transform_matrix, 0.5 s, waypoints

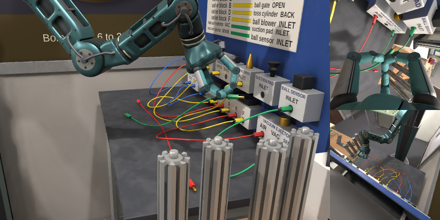R 567 -260 162, 43 -44 -79, -11 -89 44, 0, tips 0 -9 137, 5 3 134, -9 5 137. Base. Camera 239 -895 375, 25 91 -34, 97 -26 1
matrix: 0.897 -0.112 0.427 0.567 0.099 -0.891 -0.442 -0.260 0.430 0.439 -0.789 0.162; gripper: 0.000; thumb: 0.000 -0.009 0.137; index: 0.005 0.003 0.134; middle: -0.009 0.005 0.137
base: 0.000 0.000 0.000

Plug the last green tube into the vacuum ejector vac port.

matrix: 0.808 0.207 0.551 0.613 0.457 -0.811 -0.365 -0.300 0.372 0.547 -0.750 0.140; gripper: 0.012; thumb: 0.000 0.011 0.120; index: -0.013 -0.008 0.115; middle: 0.015 -0.009 0.112
